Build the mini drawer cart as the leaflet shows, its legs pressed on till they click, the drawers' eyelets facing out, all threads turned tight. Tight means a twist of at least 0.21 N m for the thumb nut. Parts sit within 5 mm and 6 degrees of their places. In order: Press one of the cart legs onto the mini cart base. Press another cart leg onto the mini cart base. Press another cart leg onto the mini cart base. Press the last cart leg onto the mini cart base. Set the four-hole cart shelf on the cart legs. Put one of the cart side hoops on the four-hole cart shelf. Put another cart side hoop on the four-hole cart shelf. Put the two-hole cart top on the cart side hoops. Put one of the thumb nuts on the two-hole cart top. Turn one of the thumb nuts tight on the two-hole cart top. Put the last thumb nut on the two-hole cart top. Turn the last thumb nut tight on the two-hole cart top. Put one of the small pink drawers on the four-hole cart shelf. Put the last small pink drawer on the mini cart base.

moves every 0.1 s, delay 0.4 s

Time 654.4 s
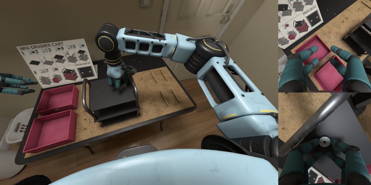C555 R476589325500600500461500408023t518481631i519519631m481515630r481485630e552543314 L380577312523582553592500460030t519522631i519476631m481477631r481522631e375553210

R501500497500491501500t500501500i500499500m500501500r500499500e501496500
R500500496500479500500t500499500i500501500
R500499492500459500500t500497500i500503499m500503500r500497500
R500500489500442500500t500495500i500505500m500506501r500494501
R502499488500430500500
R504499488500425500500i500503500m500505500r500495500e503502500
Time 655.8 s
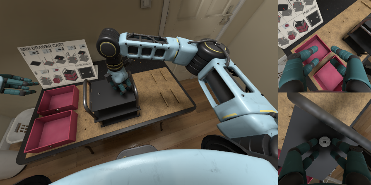C555 R478591319500600500582500443033t518475631i519525631m481524631r481476631e554545315 L380578312523582553592500460030t519522631i519476631m481477631r481522631e375553209

Rt500505500i500494500m500495500r500506500
hold
Rt500505500m500495500
Rt500504499i500494498m500494498r500506498
R501500500500503500500t500509497i500486495m500487495r500513495
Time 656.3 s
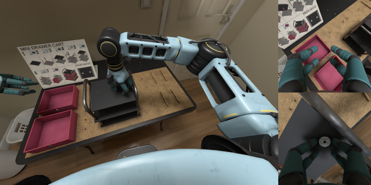C555 R478590318500600500586500449033t518475631i519525631m481525631r481476631e554545315 L380578312523582553592500460030t519522631i519476631m481477631r481522631e375553209

R499500501500520500500t500512496i500482493m500483494r500517493
R496499504500540500500t500510496i500484494m500488495r500512495
R495499507500559500500t500509497i500485495m500494498r500506498
R495499509500569500500t500506498i500489496m500502501r500498501e494495499
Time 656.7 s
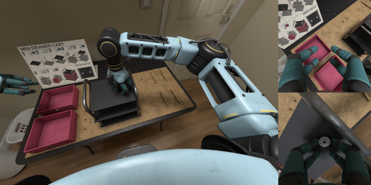C555 R478590318500600500586500449023t518480631i519520631m481518631r481483631e554545315 L380578312523582553592500460030t519522631i519476631m481477631r481522631e375553209

R497499510501574500500t500504499i500492497m500504502r500496502
R499499511501575500500t501503500i500494499m500506503r500494503
R501499510501567500500t501502500i500495499m500506503r500494503
R502499508500556501500i500496499m500505502r500494502
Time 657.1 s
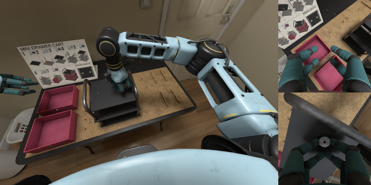C555 R477590320500600500557500418021t518482630i519519631m481507627r481494626e553545315 L380578312523582553592500460030t519522631i519476631m481477631r481522631e375553209

R502499505500537501500t500502499i500496499m500504501
Ri500497500m500503501r500497501
R501499500500508500500t500501500m500503501r500498501
Ri500497499
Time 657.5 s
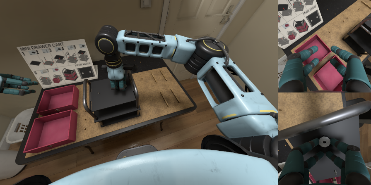C555 R476590323500600500484500401022t519481631i519519631m481513630r481488629e552544315 L380578312523582553592500460030t519522631i519476631m481477631r481522631e375553209

R501500499t500503500i500495499m500500499r500501500
Ri500496499r500500499
Rt500502499i500497499m500501500
Ri500498499r500499500
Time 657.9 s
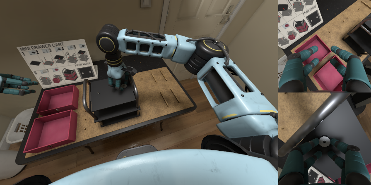C555 R476590324500600500460500408023t519480631i519520632m481516631r481485630e552544315 L380578312523582553592500460030t519522631i519476631m481477631r481522631e375553209

Rr500498501
R502500499t500502499i500497499m500499500r500500501
Rt500505499i500492498m500495499r500504499
Rt500507499i500490497m500493498r500507498
hold
Rt500505499i500492498m500497499r500503499
Rt500504498i500493498m500501500r500499500
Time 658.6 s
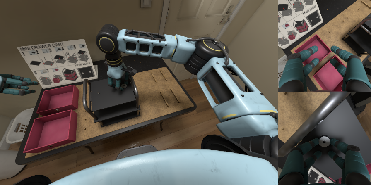C555 R477590324500600500460500408023t519480631i519519631m481516630r481485631e552544315 L380578312523582553592500460030t519522631i519476631m481477631r481522631e375553209

Rt500503499i500495499m500503501r500497501
R501500498500495500500t500502499i500497499m500502500r500499500
R501499497500486500500t500500501i500499500m500499500r500501500
R501499495500473501500t500498501i500502500m500501500r500499500e500498500
R501499492500459501500t500496500i500504500m500503500r500497500
R501499491500449501500t500494500i500507500m500508501r500491501
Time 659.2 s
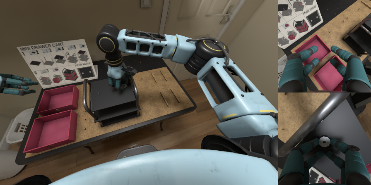C555 R477590324500600500460500408022t518481631i519519631m481512629r481488629e552544315 L380578312523582553592500460030t519522631i519476631m481477631r481522631e375553209

R502499490501443500500t500494499m500509501r500490501
R502499491501451500500t500498499i500502499m500508501r500491501
R502499494500467500500m500506501r500494501
Rr500496501
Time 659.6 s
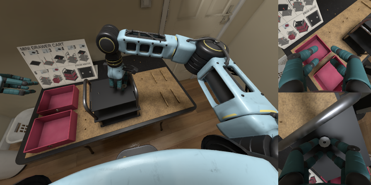C555 R477590323499600500489500401027t518478632i519522632m481514629r481487629e553544315 L380578312523582553592500460030t519522631i519476631m481477631r481522631e375553209

Rt500501500i500499500
hold
hold
hold
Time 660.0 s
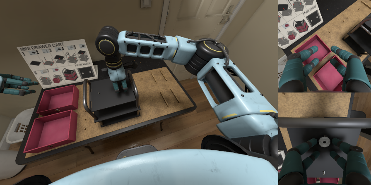C555 R477590321499600500538500407034t518475631i519525631m481522630r481478631e553545315 L380578312523582553592500460030t519522631i519476631m481477631r481522631e375553209

Rt500511500i500490500m500490500r500505500
hold
Rt500504500i500495500m500496500r500505500
Rt500498500i500500499m500496500r500505500
Ri500500499r500505500
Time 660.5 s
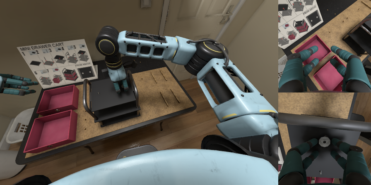C555 R477590321500600500540500408030t518477631i519523631m481523631r481476631e553545315 L380578312523582553592500460030t519522631i519476631m481477631r481522631e375553209

Rt500501500i500498499m500499500r500503500
R501500499t500513495i500481493m500484493r500516493
Rt500524489i500465482m500470482r500530482
Rt500531483i500456471m500462472r500538472
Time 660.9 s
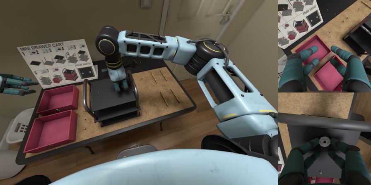C555 R477590321500600500540500408025t518480631i519520631m481515631r481483631e553545315 L380578312523582553592500460030t519522631i519476631m481477631r481522631e375553209

Rt500529484m500471478r500529478
R501499499501504500500t500529484
R501499501501512500500
R500499502501520500500i500457470e498495499
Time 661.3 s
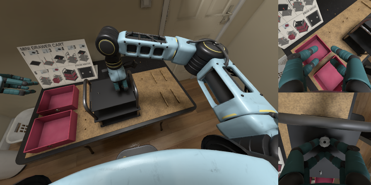C555 R477590321500600499540500408019t518483630i519518631m481504626r481494626e553545315 L380578312523582553592500460030t519522631i519476631m481477631r481522631e375553209

R500499503500525500500
R501499503500526500500
R501499504500527500500
R501499504500527500500
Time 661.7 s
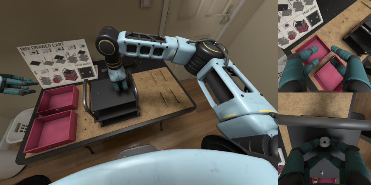C555 R477590321500600500531500405019t518483630i519518631m481504626r481494626e553545315 L380578312523582553592500460030t519522631i519476631m481477631r481522631e375553209

R501499504500527500500
R502499503500522500500
R502499501501515500500
hold
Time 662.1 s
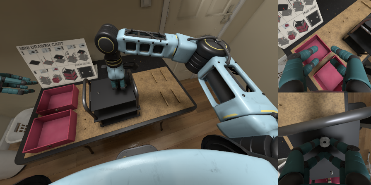C555 R476589322500600500503500400019t518483630i519518631m481504626r481494626e552543314 L380577312523582553592500460030t519522631i519476631m481477631r481522631e375553210

hold
R501499499
hold
hold
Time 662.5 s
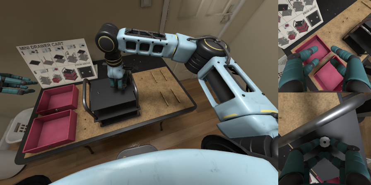C555 R477589323500600500483500401019t518483630i519518631m481504626r481494626e553543314 L380577312523582553592500460030t519522631i519476631m481477631r481522631e375553210

hold
hold
R501498499
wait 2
R501499497500490500500t500515494i500475489m500485491r500516491
R501499496500480500500t500499500i500499500m500501500r500501500
R501499494500469500500t500498500i500502500m500502500r500498500
R501499493500463500500t500496500i500504500m500504500r500496500
R502500493500460500500t500495500i500506499m500510501r500490501
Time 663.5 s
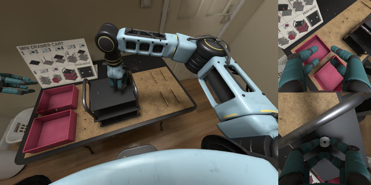C555 R476589323500600500484500401019t518483630i519518631m481504626r481494626e552543314 L380577312523582553592500460030t519522631i519476631m481477631r481522631e375553209

R503500493500461500500t500494500i500506500m500513503r500488503
R503500495500471500500t500496501i500503500m500513504r500488504
R502500496500483500500t500499500m500510503r500491503
Rt500501501m500507502r500494502
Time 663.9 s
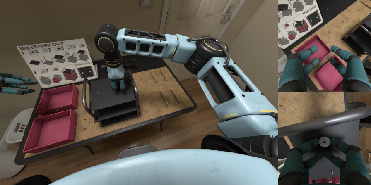C555 R476589322500600500520500402027t518478630i519522631m481509627r481490627e552544315 L380577312523582553592500460030t519522631i519476631m481477631r481522631e375553210

Rr500496501
hold
Rr500498500
hold
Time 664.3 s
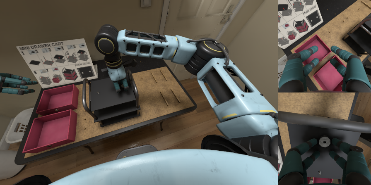C555 R477589320500600500544500410034t518475631i519525631m481522630r481478631e553545315 L380577312523582553592500460030t519522631i519476631m481477631r481522631e375553210

R501499499500499500500
R501499499500497500500
R502499499500496500500e499498500
R502499499500495501500e501497500
R502500498500495501500
R502500498500495500500
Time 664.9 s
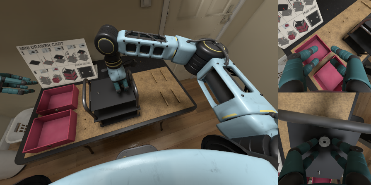C555 R477589320500600500545500411033t518476631i519525631m481524631r481476631e552545315 L380577312523582553592500460030t519522631i519476631m481477631r481522631e375553210

R502500499501495500500
R501499499501495500500
R501499499
hold
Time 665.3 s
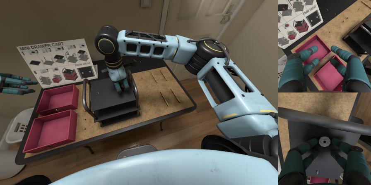C555 R477590320500600500550500413033t518476631i519525631m481524631r481475631e553544315 L380577312523582553592500460030t519522631i519476631m481477631r481522631e375553210

hold
hold
Rt500506499i500489500m500490500r500510500
hold
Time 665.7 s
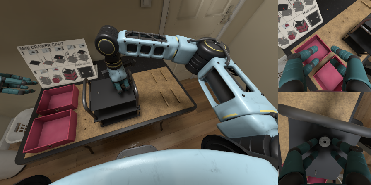C555 R477589320500600500554500416033t518476631i519525631m481524631r481475631e553544315 L380577312523582553592500460030t519522631i519476631m481477631r481522631e375553210

Rt500506500m500495500r500507500
Rt501500500i500501500m500496500r500505500
Rt500511496i500483493m500485494r500515494
Rt500522490i500466482m500469483r500530483
Rt500530483i500456469m500461471r500538471
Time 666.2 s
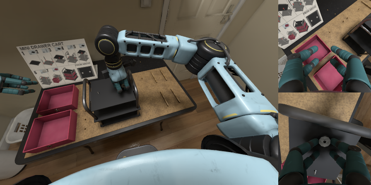C555 R477589320500600500554501416023t518480631i519520632m481517631r481483631e553544315 L380577312523582553592500460030t519522631i519476631m481477631r481522631e375553210

Rt500528485i500457470m500471477r500529477
R501499501500510500500t500529485i500456470m500470478r500529478
R500499503500526500500m500471478
R499499506500542500500
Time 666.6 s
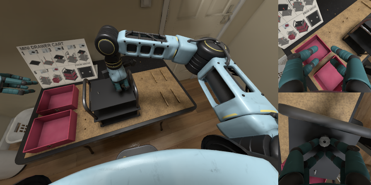C555 R477590320500600500554500416020t518482630i519518631m481505627r481495627e553544315 L380577312523582553592500460030t519522631i519476631m481477631r481522631e375553210

R499499507500552500500
R500499506500547500500e498496499
R501499504500531500500
hold
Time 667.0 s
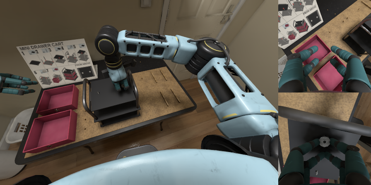C555 R477590321500600500541500409019t518483630i519518631m481505627r481495626e553544315 L380577312523582553592500460030t519522631i519476631m481477631r481522631e375553210

R501499500
hold
hold
hold
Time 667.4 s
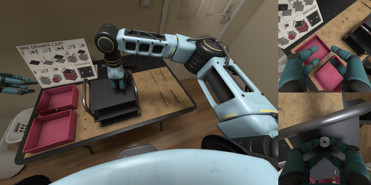C555 R476589323500600500497500400019t518483630i519518631m481505627r481495626e552543314 L380577312523582553592500460030t519522631i519476631m481477631r481522631e375553210

R501499500501508500500
R501499501500515500500
R502499502500522500500
R502499503500523500500
R502499502500517500500
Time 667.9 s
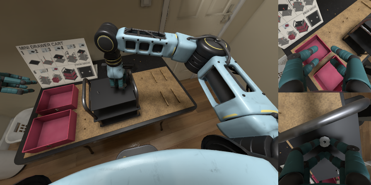C555 R476589323500600500495500400019t518483630i519518631m481505627r481495626e552542314 L380576312523582553592500460030t519522631i519476631m481477631r481522631e375553210

R502499501501510500500
hold
R501499499
hold
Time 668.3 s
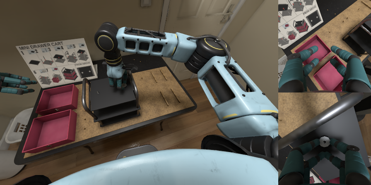C555 R476589324500600500474500404019t518483630i519518631m481505627r481495626e552543314 L380576312523582553592500460030t519522631i519476631m481477631r481522631e375553210

hold
R501499498500491500500t501522490i500464480m500477484r500523485
R501499496500479500500t500508498i500487496m500491496r500508496
R501499493500463500500t500499500i500501500m500501500r500499500
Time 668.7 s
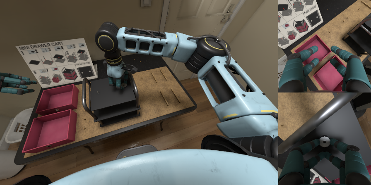C555 R476589324500600500468500405019t518483630i519518631m481505627r481495626e552542314 L380576312523582553592500460030t519522631i519476631m481477631r481522631e375553210

R501499491500449500500t499497500i500503500m500503500r500497500e501500500
R502500489500440500500t500495500i500505500m500505500r500496500
R504500489500435500500t500493500i500506499m500513502r500488502
R506500489500434500500t501493500m500514503r500486503
R507499491500436500500t500498501i500502500m500513503r500487503
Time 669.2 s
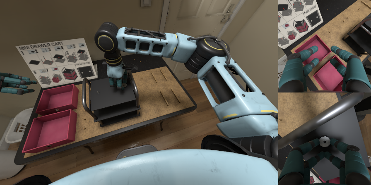C555 R476589323500600500492500400022t518481630i519520631m481506627r481493627e552543314 L380577312523582553592500460030t519522631i519476631m481477631r481522631e375553210

R506499494500453500500t500501501
Rm500505501r500495501
Ri500499500m500503501r500497501
hold
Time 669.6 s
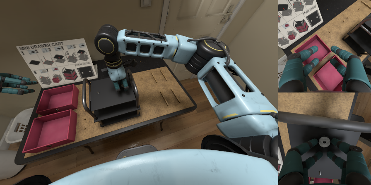C555 R477589320500600500558500418035t518474630i519525631m481518629r481483629e553544315 L380577312523582553592500460030t519522631i519476631m481477631r481522631e375553210

R501500499500499501500
hold
hold
R501499499500500500500t500506500i500494500m500494500r500506500
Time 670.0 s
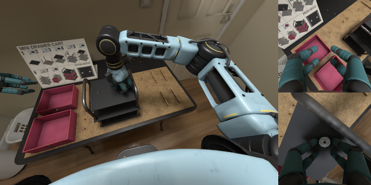C555 R478589319500600500581500441033t518475631i519525631m481524631r481476631e554545315 L380577312523582553592500460030t519522631i519476631m481477631r481522631e375553210

Rt500503499i500495499m500495499r500505499
Rt500513496i500480494m500480494r500520494
Rt500505500i500495500m500495500r500504500
Rt500499501i500501501m500497501r500502501
